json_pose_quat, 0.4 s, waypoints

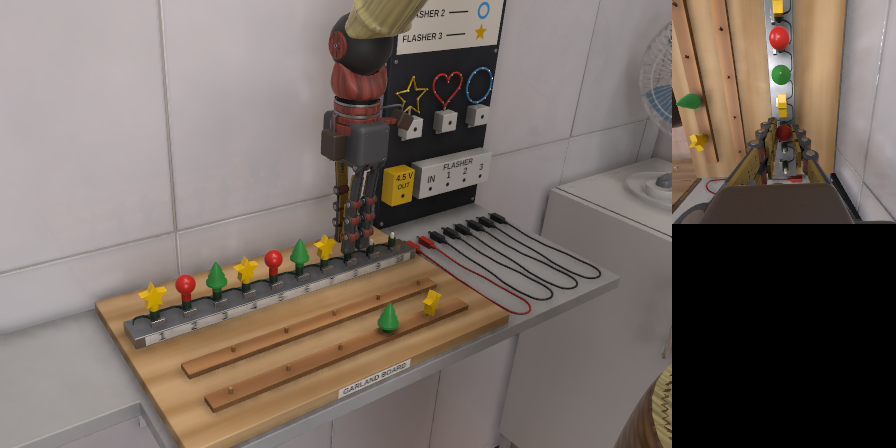R 641 169 84, 0 0 -100, 98 22 0, 22. Camera -124 525 518, 82 -36 -45, -38 -92 5
{"arm": {"position": [0.641, 0.169, 0.084], "rotation": [0.000, 0.625, 0.781, 0.001], "gripper": 0.022}}

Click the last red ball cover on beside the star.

{"arm": {"position": [0.641, 0.169, 0.088], "rotation": [0.000, 0.625, 0.781, -0.001], "gripper": 0.040}}
